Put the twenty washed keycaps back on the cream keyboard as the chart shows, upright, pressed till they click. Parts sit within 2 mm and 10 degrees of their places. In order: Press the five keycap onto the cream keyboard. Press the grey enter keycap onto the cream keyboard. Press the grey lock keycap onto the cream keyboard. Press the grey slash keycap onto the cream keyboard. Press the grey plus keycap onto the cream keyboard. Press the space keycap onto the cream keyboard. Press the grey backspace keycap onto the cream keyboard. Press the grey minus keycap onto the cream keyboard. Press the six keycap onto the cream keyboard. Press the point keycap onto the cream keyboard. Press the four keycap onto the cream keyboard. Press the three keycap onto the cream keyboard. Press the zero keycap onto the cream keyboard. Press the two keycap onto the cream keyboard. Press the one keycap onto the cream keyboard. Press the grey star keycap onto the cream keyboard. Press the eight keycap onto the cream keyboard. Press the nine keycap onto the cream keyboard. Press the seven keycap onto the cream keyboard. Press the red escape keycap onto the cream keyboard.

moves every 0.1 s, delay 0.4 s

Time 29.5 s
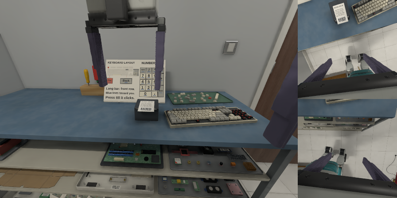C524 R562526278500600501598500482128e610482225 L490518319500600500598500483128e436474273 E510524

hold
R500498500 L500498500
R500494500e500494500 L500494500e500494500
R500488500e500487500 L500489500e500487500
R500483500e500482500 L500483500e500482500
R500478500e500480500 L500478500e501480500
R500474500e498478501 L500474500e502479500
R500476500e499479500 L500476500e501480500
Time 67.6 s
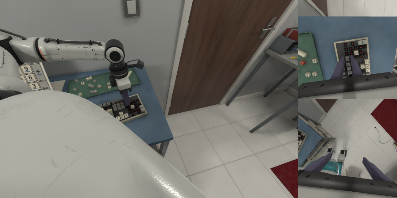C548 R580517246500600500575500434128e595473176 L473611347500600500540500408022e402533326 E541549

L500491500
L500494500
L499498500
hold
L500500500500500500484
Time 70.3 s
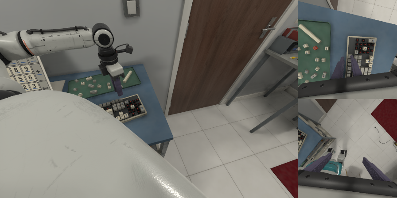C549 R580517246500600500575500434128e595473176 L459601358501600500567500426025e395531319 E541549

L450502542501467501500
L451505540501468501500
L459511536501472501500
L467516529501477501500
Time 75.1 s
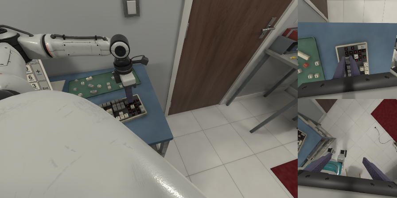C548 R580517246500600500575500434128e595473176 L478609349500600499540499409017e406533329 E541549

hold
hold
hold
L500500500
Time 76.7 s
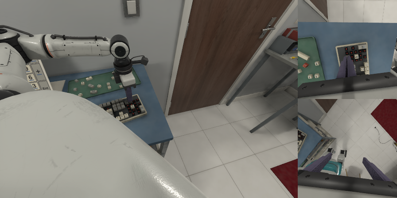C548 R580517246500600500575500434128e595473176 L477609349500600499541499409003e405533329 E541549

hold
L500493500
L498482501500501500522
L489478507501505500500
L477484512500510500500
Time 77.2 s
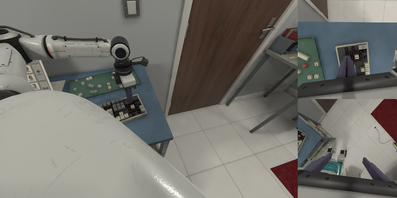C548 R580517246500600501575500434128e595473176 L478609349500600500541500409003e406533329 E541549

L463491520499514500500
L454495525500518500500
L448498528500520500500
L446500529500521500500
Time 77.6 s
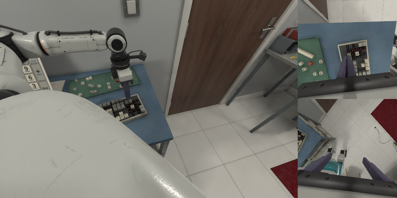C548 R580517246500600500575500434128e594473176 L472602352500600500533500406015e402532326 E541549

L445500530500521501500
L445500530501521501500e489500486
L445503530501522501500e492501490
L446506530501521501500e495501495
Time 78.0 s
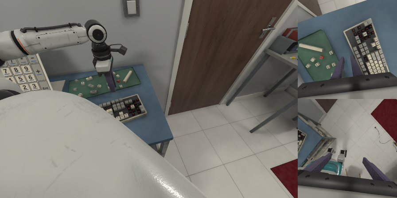C548 R580517246500600500575500434128e595473176 L450601363501600499505499400025e392531316 E541549

L453511526501519501500e499501499
L463516520501516501500
L477517513501512501500
L488515507501508501500
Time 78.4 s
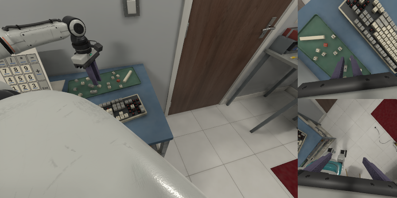C548 R580516246500600501575500434128e595473176 L426602376500600499473499404025e389531312 E541549

L496509503
L500504501
L501501500500500500500
hold
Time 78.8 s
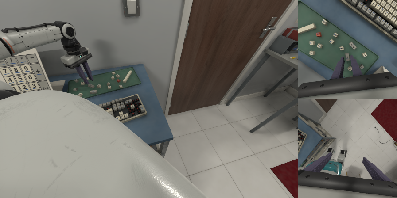C548 R580516246500600500575500434128e595473176 L415608382500600499455499410025e390531312 E541549

hold
L501509500
L501517500
L500516500
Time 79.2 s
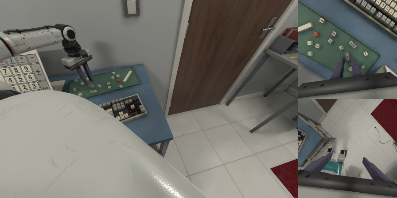C548 R580516246500600500575500434128e594473176 L414609383500600500455499411025e390531313 E541549

L500510500501500500500
L500505500
L499503499500500500484
hold
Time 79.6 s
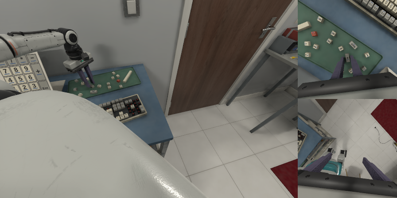C549 R580517246500600500575500434128e594473176 L415614382500600499455499411025e391531313 E541549

L500501500
hold
L500498500
L500490500
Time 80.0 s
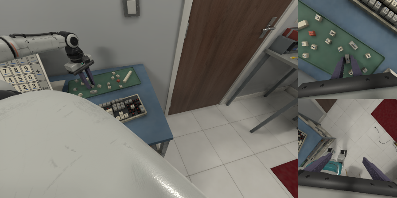C548 R580517246500600500575500434128e594473176 L414616382500600500455500411017e391531313 E541549

L501480500500499500500
L504477498500492500500
L509479496500484500500
L518481491500477500500
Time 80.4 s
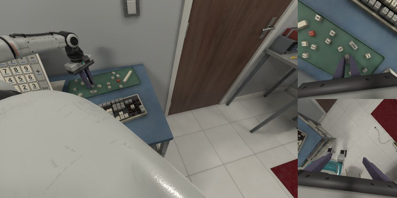C549 R580517246500600500575500434128e595473176 L414614382500600500455500411017e390531313 E541549

L526483487500472500500
L532487484500468500500
L536491482499466499500
L538496481499466499500
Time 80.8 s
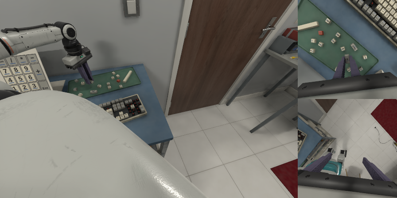C548 R580516246500600500575500434128e595473176 L419605380500600501476501403017e389530311 E541549

L539498481499466499500
L538500481499466499500
L538500481499466499500
L538500481500466500500
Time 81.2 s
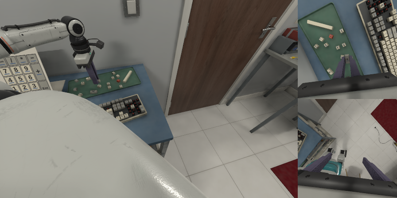C548 R580517246500600500575500434128e594473176 L434601373499600501525501403017e390530312 E541549

L538500481500466500500
L538500482499466499500
L538500482499466499500
L538500481500466499500
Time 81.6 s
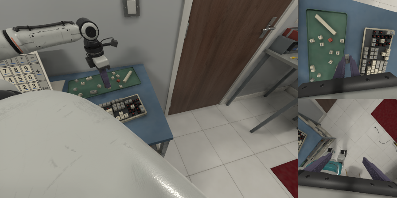C548 R580516246500600500575500434128e594473176 L451600365499600501570501428017e393530317 E541549

L538500481500465500500e520501519
Re501498499 L538501481500465500500e523499519
L537503482500467499500e524501519
L532505484500470499500e522502516
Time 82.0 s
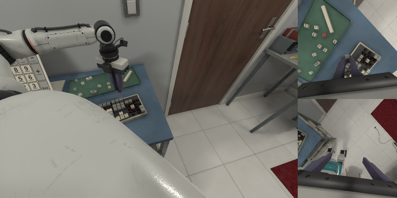C549 R580517246500600500575500434128e594473176 L468600356500600500596500472017e400532324 E541549

L526506487499475499500
L518507491499482499500
L511508495500488499500
L505505498500493500500
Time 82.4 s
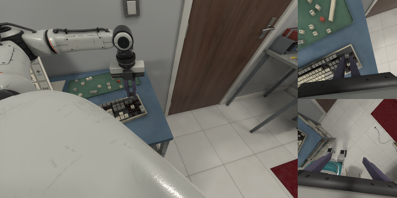C548 R580517246500600500575500434128e595473176 L484602349499600500598501521017e411533333 E541549

L501502499500498500500
hold
hold
L499507500500499500500
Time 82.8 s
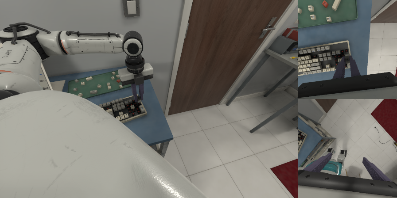C548 R580517246500600500575500434128e595473176 L489605346500600500592500540017e415533335 E541549

L499514500
L500513500
L500509500
L500506500
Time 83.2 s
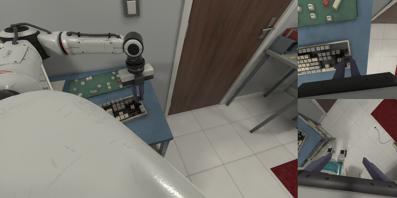C548 R580517246500600500575500434128e595473176 L489606346500600500591500541017e415534335 E541549

L500503500500500500510
L500501500500500500506
hold
hold
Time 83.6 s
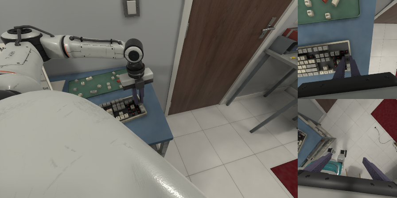C548 R580517246500600500575500434128e595473176 L489611346500600500591500541017e415535335 E541549

hold
hold
L500499500
L500495501
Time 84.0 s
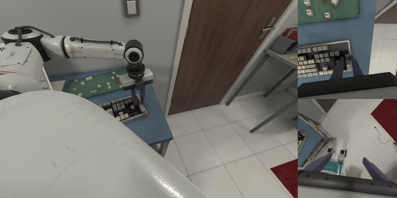C548 R580517246500600500575500434128e595473176 L489611346500600500591500541027e415535335 E541549

L500491501
L500493500
hold
hold
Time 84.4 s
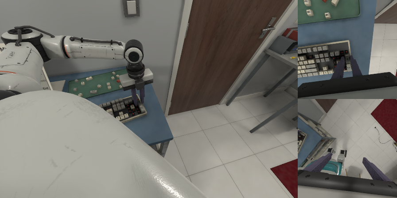C548 R580517246500600500575500434128e595473176 L489610346500600500591500541023e415535335 E541549

L500500501500500500483
hold
L500500500
hold
L500501500
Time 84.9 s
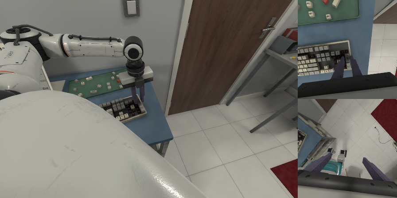C548 R580517246500600500575500434128e595473176 L489608346500600500591500541023e415534335 E541549

L500506500
L500510500
L500507500
hold
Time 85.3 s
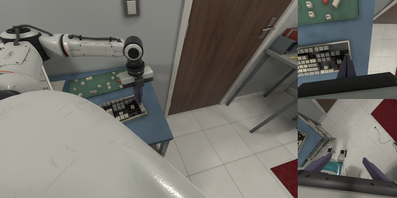C548 R580517246500600500575500434128e595473176 L489608346500600500591500541002e415534335 E541549

hold
L500493500500500500495
L499482502500501500523
L496478512500504500500
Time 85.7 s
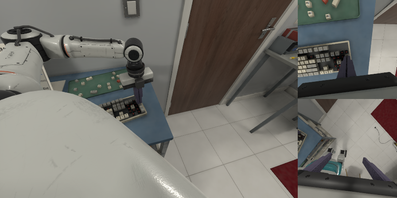C548 R580517246500600501575500434128e595473176 L489609347500600500591500541002e415535336 E541549

L491484522500507500500
L487491535500511500500
L484495544500514500500
L482498550500515500500
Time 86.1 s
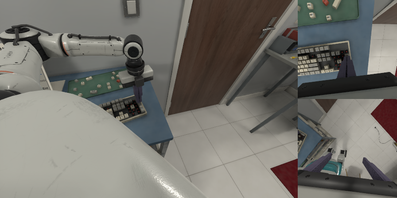C549 R580517246500600500575500434128e595473176 L489604347500600500592500540000e414534335 E541549

L481500553501516500500e504497503
L480500553501517500500e507496505
L480500554501517500500
L481503554501516501500
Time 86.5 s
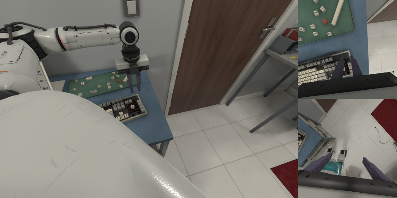C549 R580517246500600500575500434128e595473176 L482601364500600500597500523025e413533334 E541549

L481507552501516501500
L484512545501515500500
L487516536502512500500
L492516523502509500500
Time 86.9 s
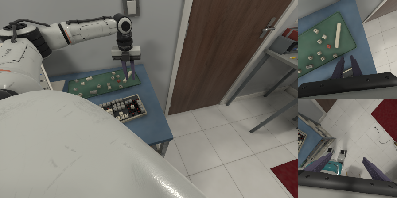C548 R580517246500600501575500434128e595473176 L474601387501600499600499498025e419533338 E541549

L497514512502506501500
L499509505501503501500
hold
hold
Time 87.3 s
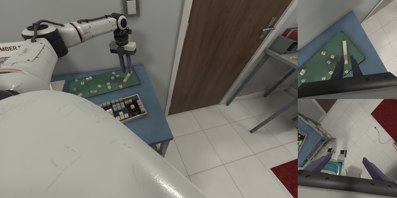C549 R580517246500600500575500434128e595473176 L467606405501600499598499478025e428535341 E541549

hold
L501509500501500500500
L501518499
L501517499
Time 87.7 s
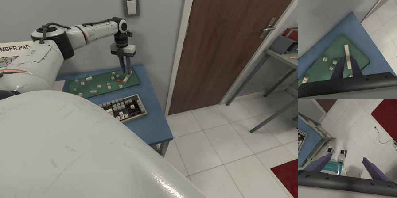C548 R580517246500600500575500434128e595473176 L466609407500600499597500474025e429536342 E541549

L501510500
L500505500
L500503500500500500484
hold
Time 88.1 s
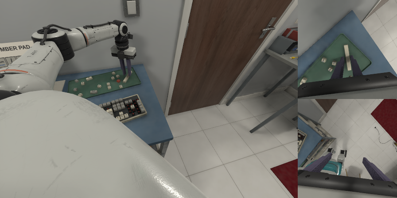C548 R580517246500600500575500434128e595473176 L466614406500600500597500474025e429538341 E541549

hold
hold
L500498500
L500489500
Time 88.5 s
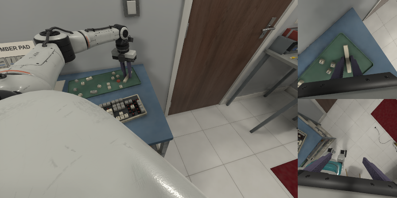C548 R580517246500600500575500434128e595473176 L467616406500600500597500474025e430538342 E541549

L500480499500501500500
L500475492500506500500e488489496
L501474482500513500500e481487494
L503477467500519500500
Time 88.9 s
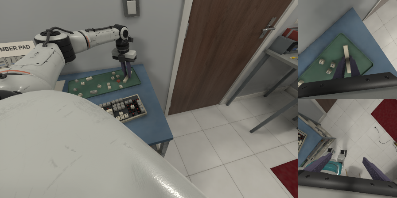C548 R580517246500600500575500434128e595473176 L467616406500600500597500474017e430538341 E541549

L504482453499523500500
L505489444499526500500
L506495439499527500500
L506499438498528500500
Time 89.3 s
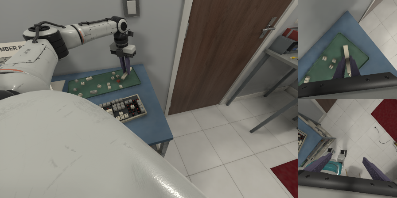C548 R580517246500600500575500434128e595473176 L467605401500600501592500461017e421533338 E541549

L506500438498528500500
L506501438498528500500
L505501438498528500500
L505501445498525500500
